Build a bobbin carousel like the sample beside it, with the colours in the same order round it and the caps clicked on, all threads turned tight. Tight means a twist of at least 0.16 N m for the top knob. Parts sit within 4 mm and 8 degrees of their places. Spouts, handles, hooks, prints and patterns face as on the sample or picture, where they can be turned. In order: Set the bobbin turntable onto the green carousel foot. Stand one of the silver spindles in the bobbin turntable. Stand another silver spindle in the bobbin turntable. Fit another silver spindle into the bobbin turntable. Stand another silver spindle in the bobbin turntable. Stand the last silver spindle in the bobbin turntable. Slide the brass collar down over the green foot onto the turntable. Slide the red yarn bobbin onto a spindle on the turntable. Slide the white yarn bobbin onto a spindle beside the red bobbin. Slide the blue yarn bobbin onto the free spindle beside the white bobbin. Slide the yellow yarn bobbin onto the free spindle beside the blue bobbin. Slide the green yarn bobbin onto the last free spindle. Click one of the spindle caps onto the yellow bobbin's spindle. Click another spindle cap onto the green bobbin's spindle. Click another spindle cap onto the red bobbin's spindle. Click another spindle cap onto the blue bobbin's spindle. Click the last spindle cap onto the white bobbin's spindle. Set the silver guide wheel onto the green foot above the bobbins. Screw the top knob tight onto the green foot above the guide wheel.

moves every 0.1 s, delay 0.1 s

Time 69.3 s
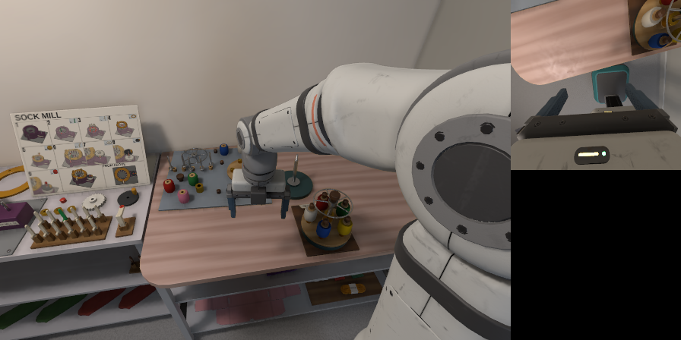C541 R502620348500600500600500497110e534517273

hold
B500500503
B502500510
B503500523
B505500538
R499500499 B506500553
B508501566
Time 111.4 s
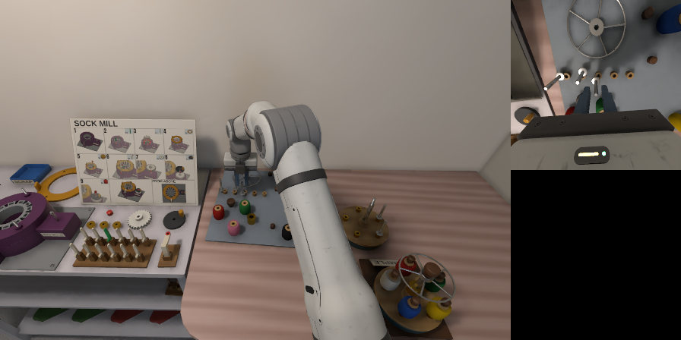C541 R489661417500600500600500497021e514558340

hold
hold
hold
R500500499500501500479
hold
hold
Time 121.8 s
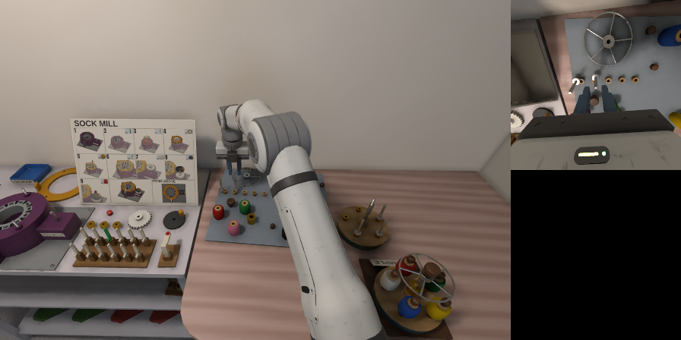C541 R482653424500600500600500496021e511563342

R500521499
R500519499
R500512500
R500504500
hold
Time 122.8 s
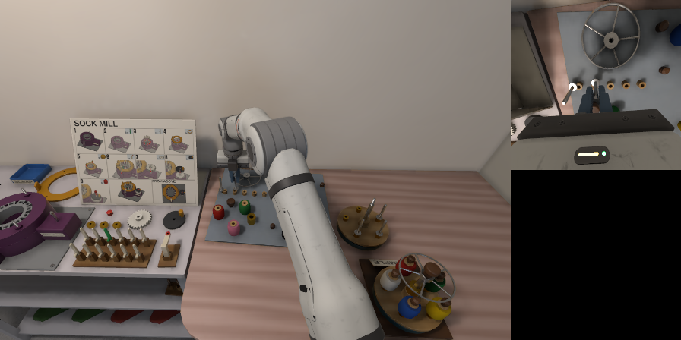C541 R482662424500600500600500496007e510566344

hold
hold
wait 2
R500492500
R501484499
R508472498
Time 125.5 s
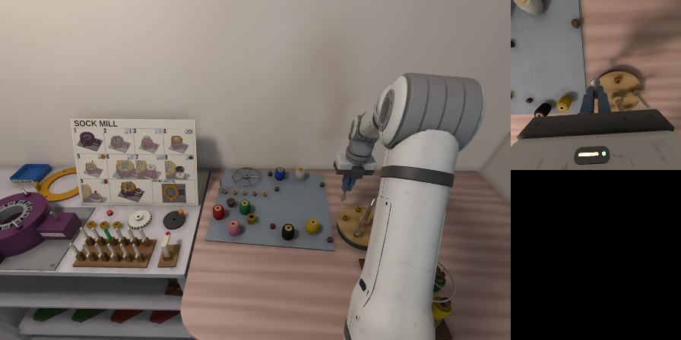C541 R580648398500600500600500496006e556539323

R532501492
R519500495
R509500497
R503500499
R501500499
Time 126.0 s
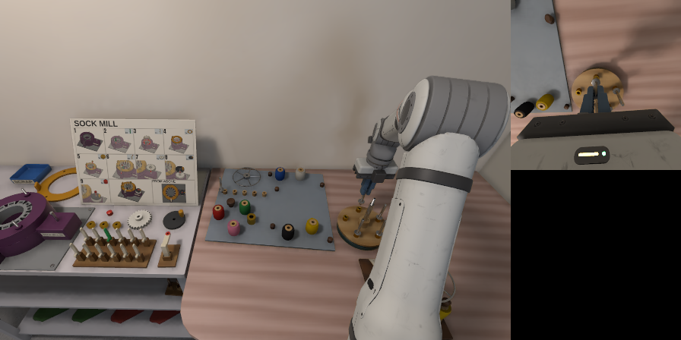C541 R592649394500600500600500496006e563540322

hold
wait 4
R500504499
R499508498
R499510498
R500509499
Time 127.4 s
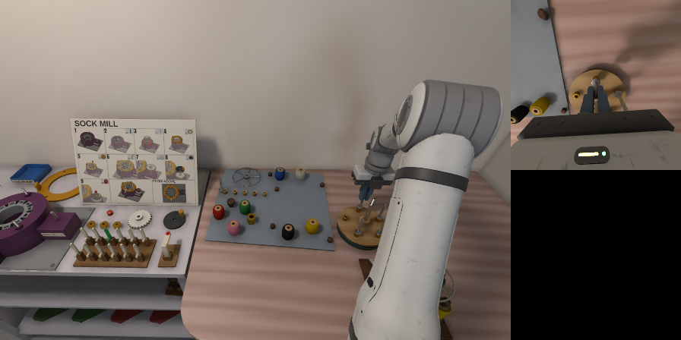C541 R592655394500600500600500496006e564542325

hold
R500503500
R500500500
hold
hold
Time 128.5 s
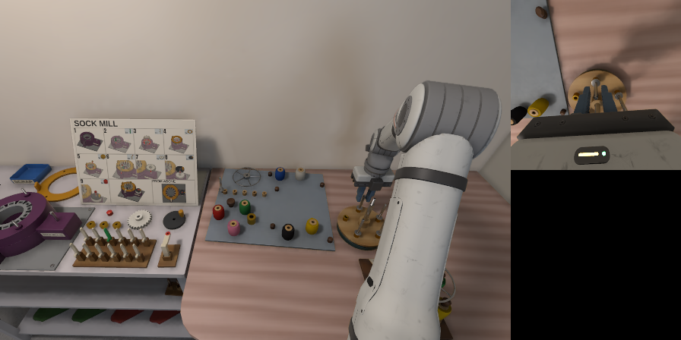C541 R592656394500600500600500497021e564543325

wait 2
R500492500
R499483500
R496468501
R491459502
R475463506
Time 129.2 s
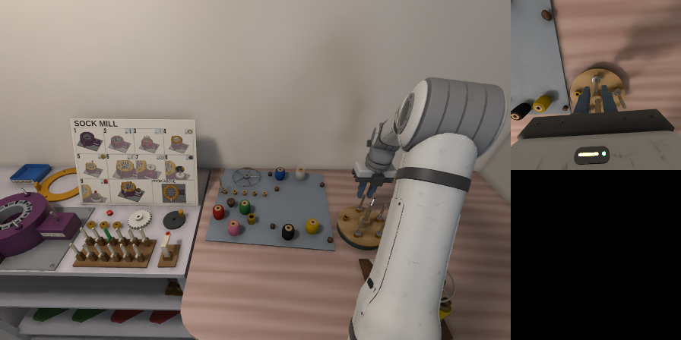C541 R591650394500600500600500497021e562540322

R458475509
R447489512
R445498513
R445504513
R445507513
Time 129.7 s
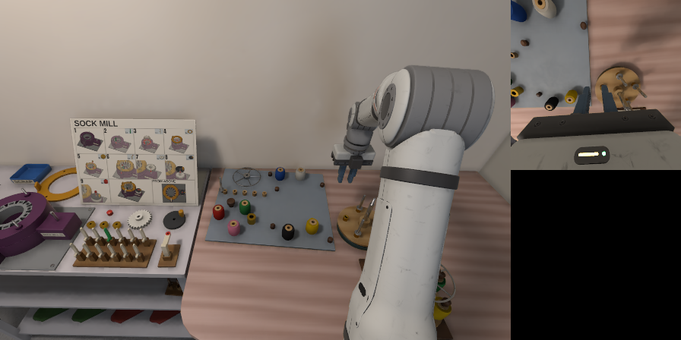C541 R571638399500600500600500497021e552536320

R444508512
R445508512
R445507512
R445507513
R445508513
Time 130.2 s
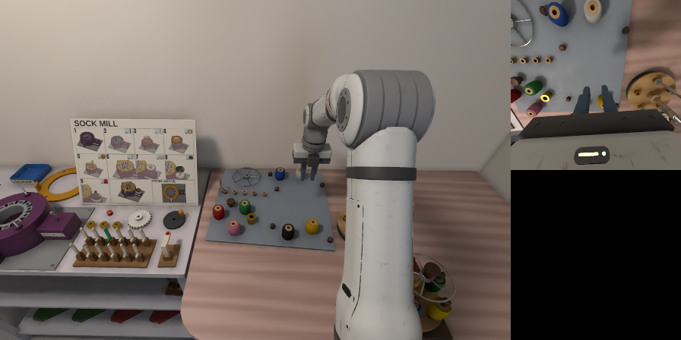C541 R542642405500600500600500497021e540538325

R445508513
R445508512
R445507512
R445508512
R445508513
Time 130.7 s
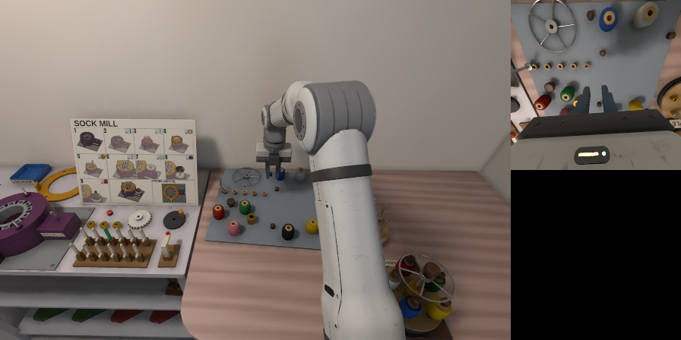C541 R513646412500600500600500497021e527545331

R445508513
R445507513
R445507512
R448507512
R456507510
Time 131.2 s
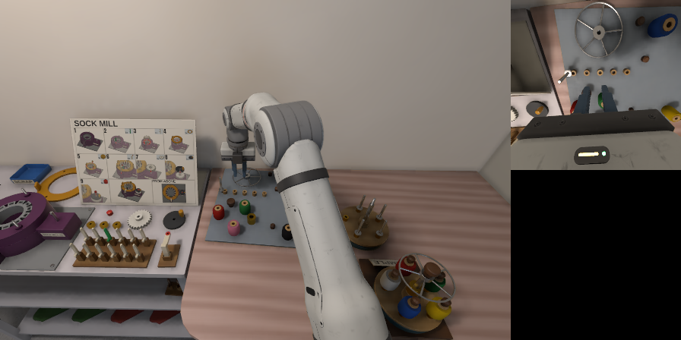C541 R484650419500600500600500497021e512557338

R466505508
R479502504
R489501502
R496500501
hold
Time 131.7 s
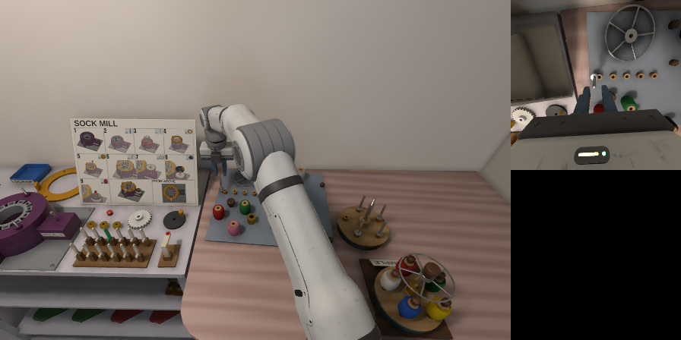C541 R469652423500600500600500497021e504566341

hold
hold
hold
R500504500
R499510500
R499517499
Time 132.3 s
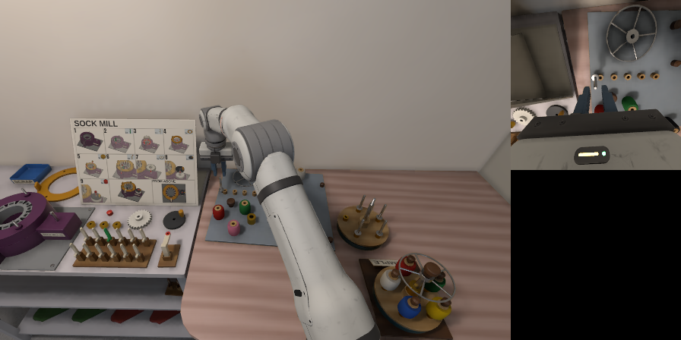C541 R468653423500600500600500497021e504567342

R500521499
R500518500
R500512500
R500505500
hold
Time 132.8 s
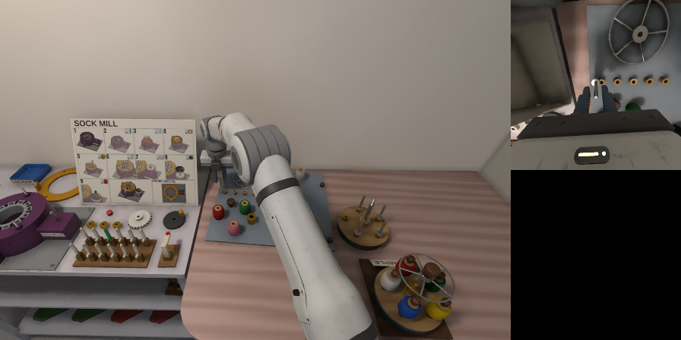C541 R468662423500600500600500497021e503570343

hold
R500500500
hold
R500500500500500500479
hold
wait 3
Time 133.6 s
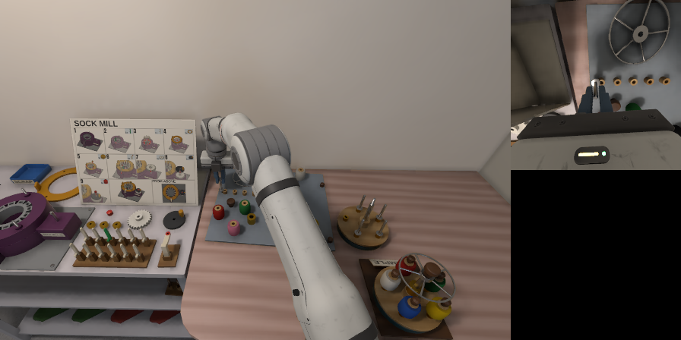C541 R468662423500600500600500497007e503570343

hold
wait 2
R500492500
R501484499
R508471497
R518465494
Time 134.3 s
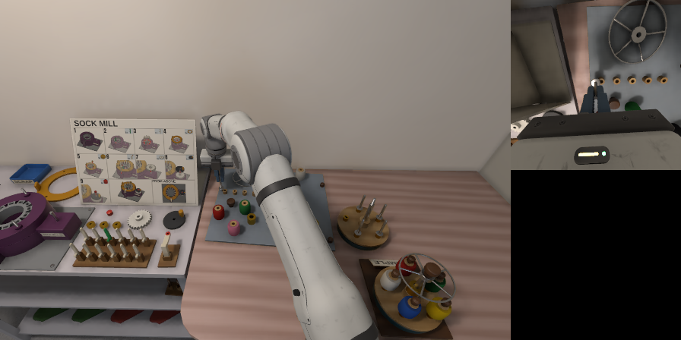C541 R468659423500600500600500497006e503569343

R532467489
R544478484
R551488483
R553495482
R553499482
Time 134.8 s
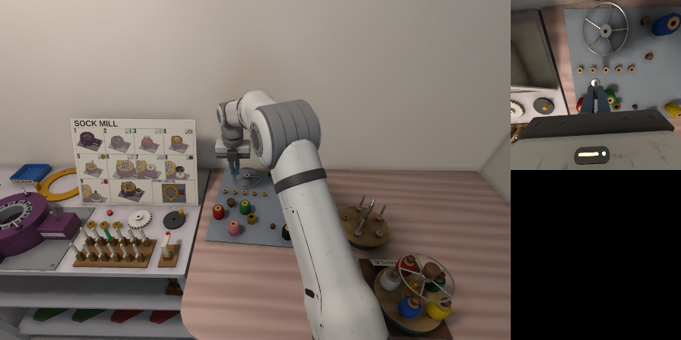C541 R486646417500600500600501497006e513553335

R553500481
R553501482
R553501482
R553501482
R553501481
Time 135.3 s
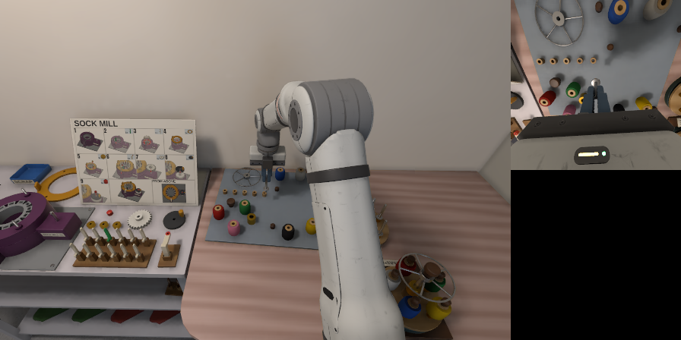C541 R513646407500600500600500497006e527542328

R553501482
R553501482
R553501482
R552501481
R552501482
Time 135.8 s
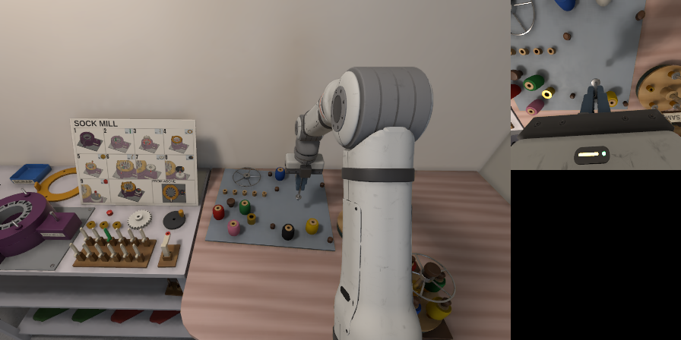C541 R541647398500600500600500497006e540536321

R553501482
R552502482
R549501483
R541501486
R532500489
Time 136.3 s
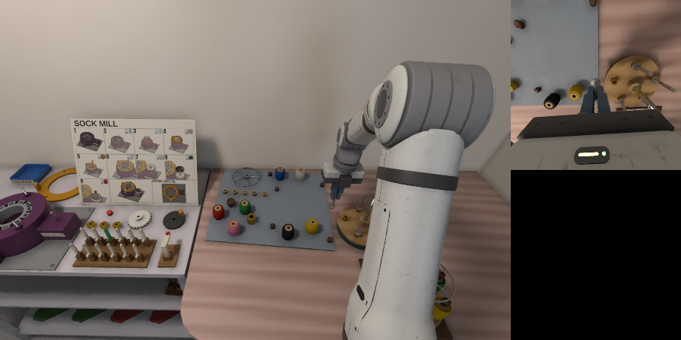C541 R568648388500600500600500497006e551533317

R520500493
R510500497
R504500499
hold
hold
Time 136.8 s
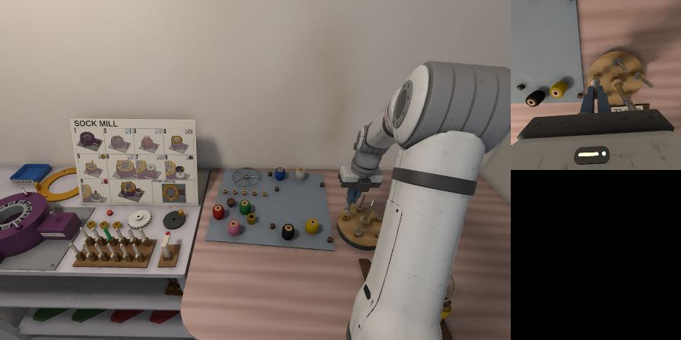C541 R578648385500600500600500497006e555533315

hold
hold
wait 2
R500505498
R500509498
R500511498
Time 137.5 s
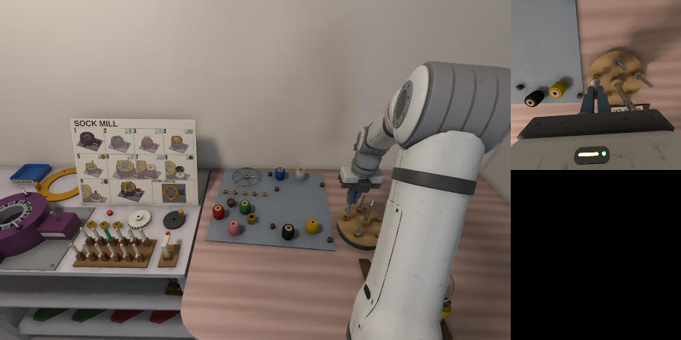C541 R578650385500600500600500497006e556533315

R499510499
R499511499
R500513500
R500513500
R500512500
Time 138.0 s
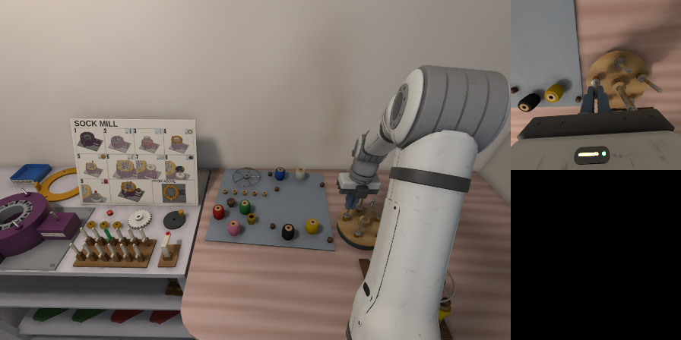C541 R578655385500600500600500497006e556535318

R500509500
hold
R500503500
R500500500
R500499500
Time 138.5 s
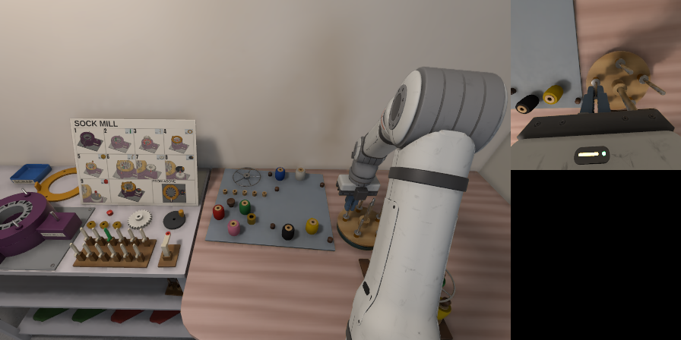C541 R578656385500600500600500497006e557536319

hold
hold
hold
R500500500500500500515
hold
hold
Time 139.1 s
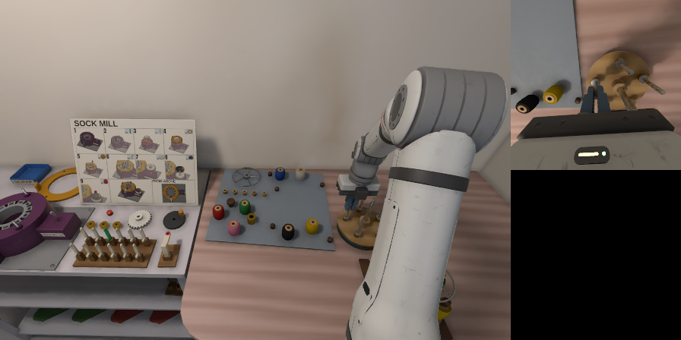C541 R578656384500600500600500497009e557536319

hold
hold
hold
R500492500500500500521
R499483500
R492471500499499500500
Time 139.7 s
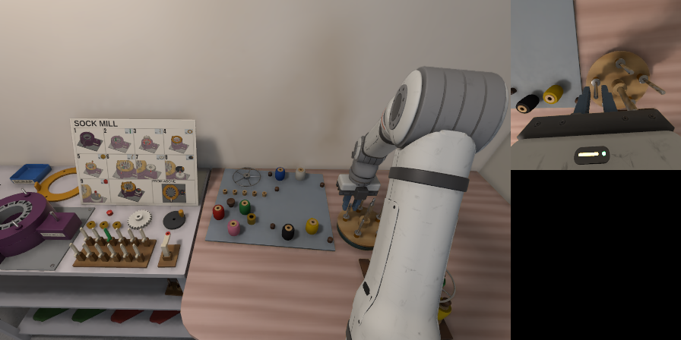C541 R578655384500600500600500497021e556536318

R483467500497498500500
R466478501495496500500
R451496501492494500500
R444509501490492500500
R444514501490492500500
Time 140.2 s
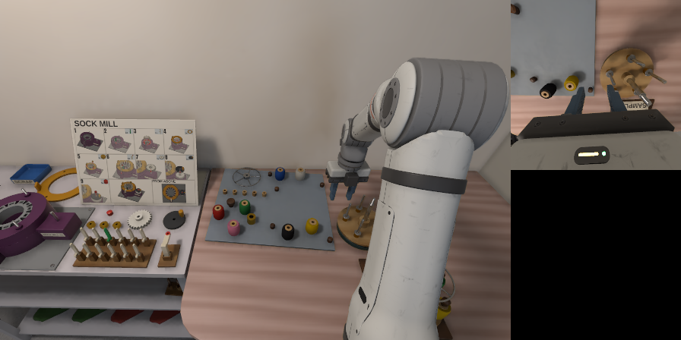C541 R565645385500600493600500502042e549532315

R446515500490492499500
R446516500489492499500
R446517500489491499500
R446517501489491499500
R446515500490491498500
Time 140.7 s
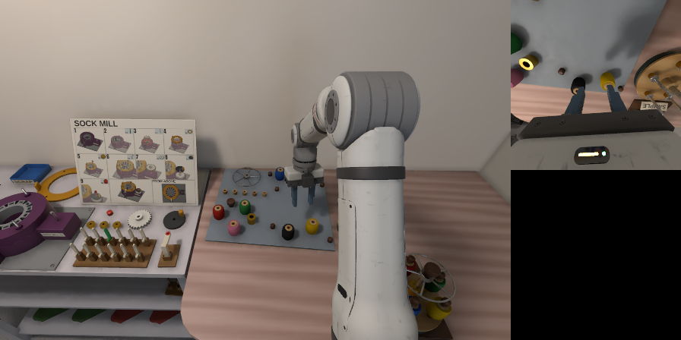C541 R536653385505597475598500518042e536540326

R446516501490492498500
R447516501491492498500
R450515501491493497500
R457512500493495498500
R467510501495496499500
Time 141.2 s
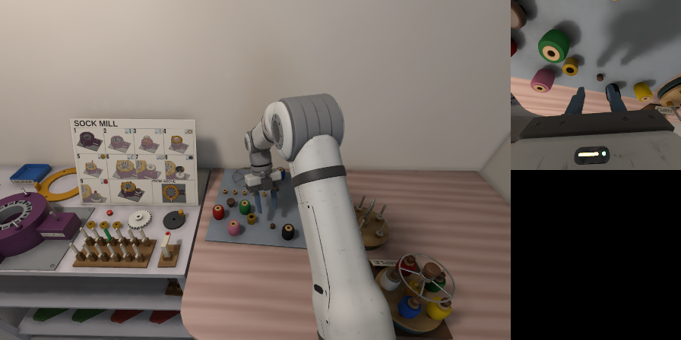C541 R508661386514590459595500532042e519553337

R480506501
R489503500499499500500
R496501500
R499501500
R500500500500500500500
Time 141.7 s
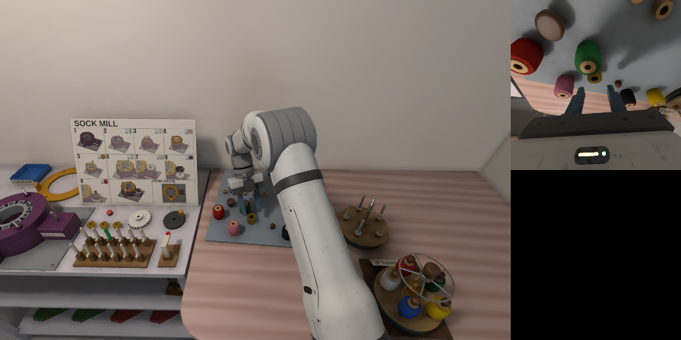C541 R498664386517588455593500536042e512560340

hold
hold
hold
R500505500
R499511499
R499519499
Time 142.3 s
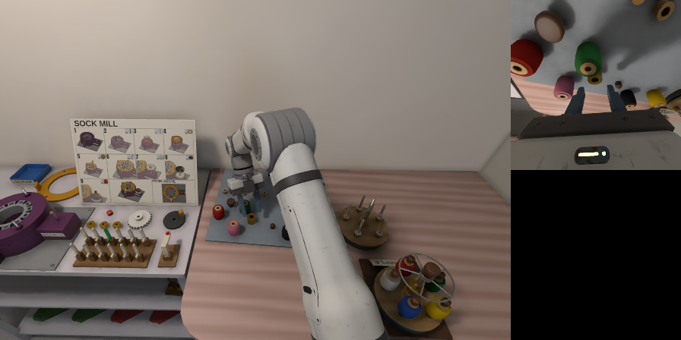C541 R498665386517588455593500536042e512560340

R500522500
R500520500
R500513500
hold
R500501500
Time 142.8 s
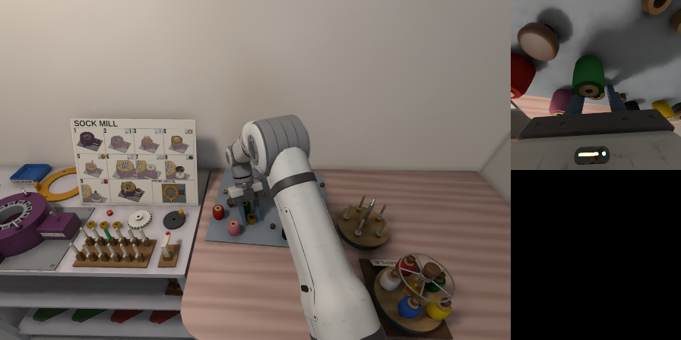C541 R498674386517588455593500536042e511565343

hold
hold
R500500500500500500483
hold
hold
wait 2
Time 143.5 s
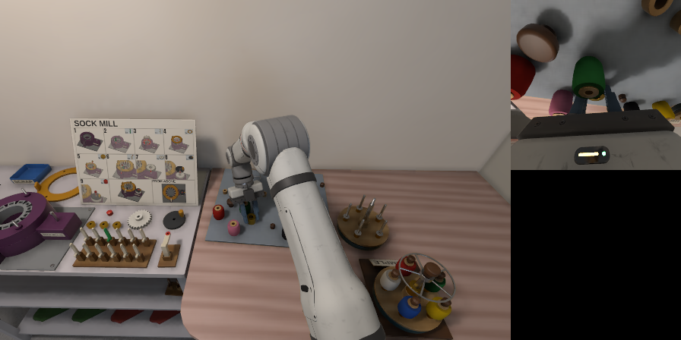C541 R498674386517588455593500536030e511565343

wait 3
R501493500
R503485499
R512475499500501500500
R523468498500502500500
R535467498500504500500
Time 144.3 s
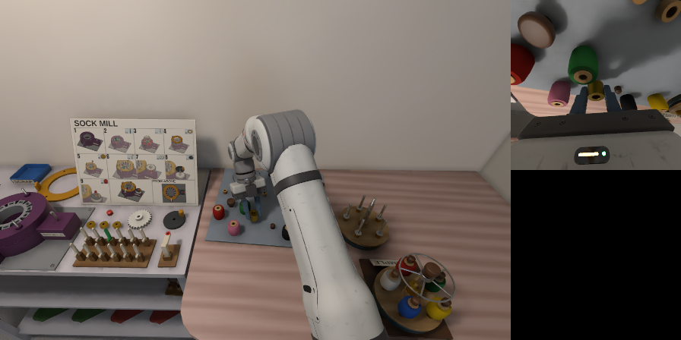C541 R501667386517588455594500535030e513562342

R542470496500505500500
R547475496499505500500
R548478496499506500500
R549480496500506499500
R549481496500506499500
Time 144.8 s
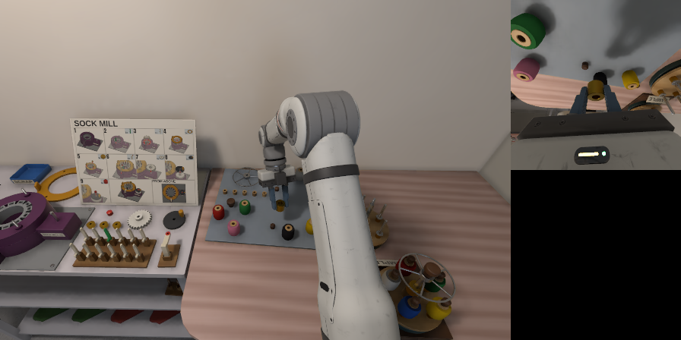C541 R524653384512588454597501526030e526550336

R549481495500506500500
R550481496500507500500
R550482496500507499500
R550482496500507499500
R549482496500506500500
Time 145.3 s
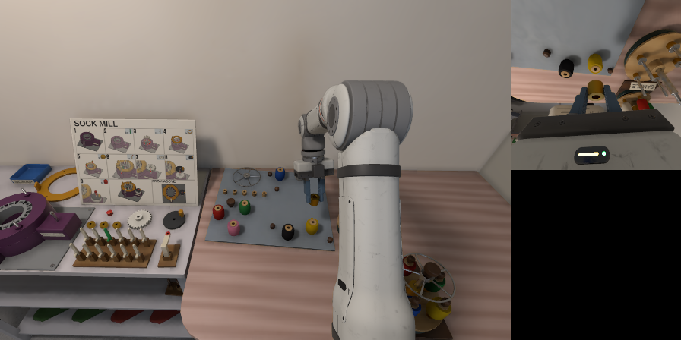C541 R550644382507588453599500514030e540544331

R549481496500506500500
R549482496499506500500
R550483496499506499500
R550485496500506499500
R547487496500505500500
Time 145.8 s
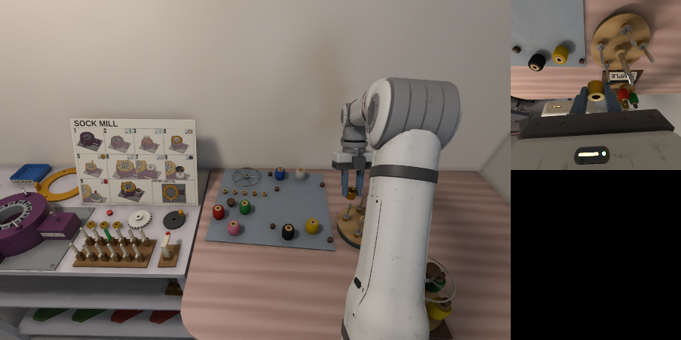C541 R576635379501588452600500503030e553542327

R539493497500504500500
R529500498500503500500
R516503499
R507503499
R501502500
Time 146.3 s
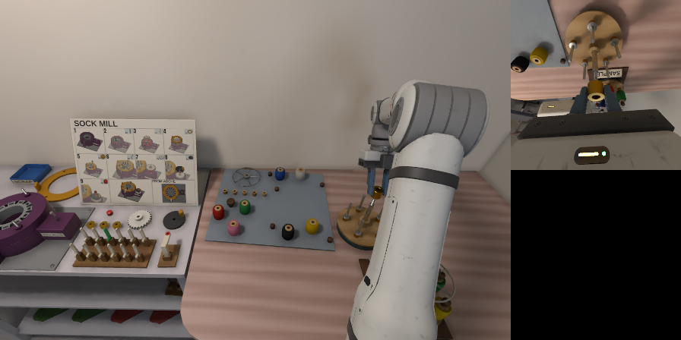C541 R591633378498588452600501497030e562544327

hold
hold
hold
R500500500
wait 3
R500503499
R499508498
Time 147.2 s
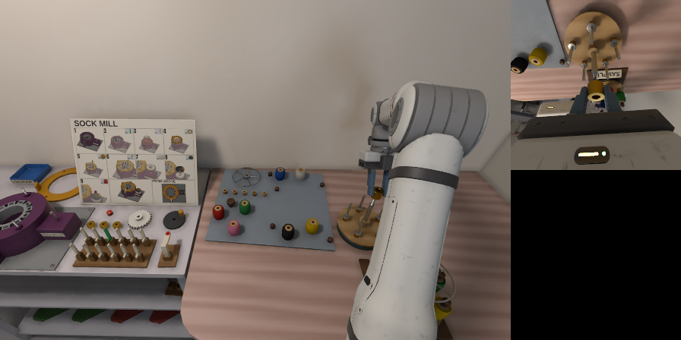C541 R591634378498588452600500497030e563544327

R499512499
R500514500
R500515500
R500516499
R500516500
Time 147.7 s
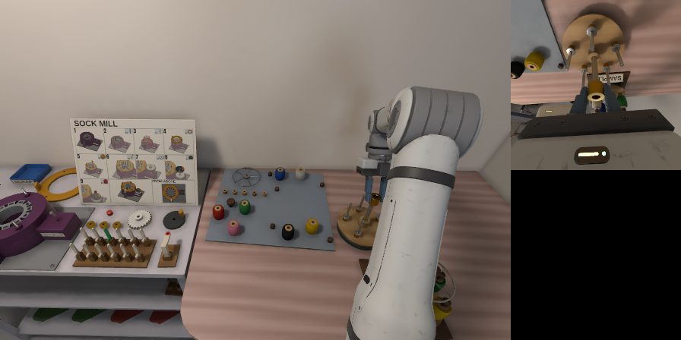C541 R591641378498588452600500497030e563546329

R500519500
R500526500
R500533499
R500533499
R500527500
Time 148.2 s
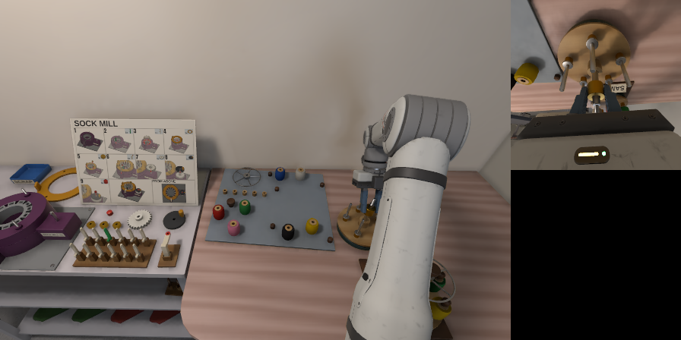C541 R591655378498588452600500497030e565551333

R500518500
R500510500
hold
hold
R500502499500500500512
hold
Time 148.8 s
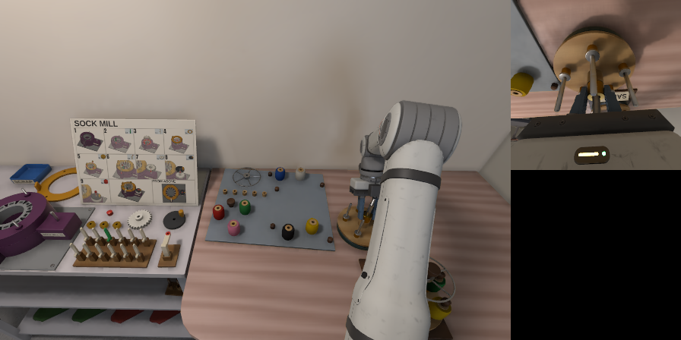C541 R591661378499588452600500497030e566555336

hold
R500499500
hold
hold
hold
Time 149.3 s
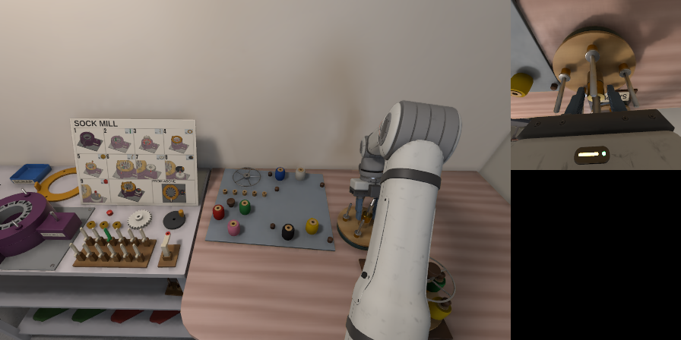C541 R591662378499588452600500497042e566555336

R500492500500500500509
R500482500
R500467500
R500455500
R500445501
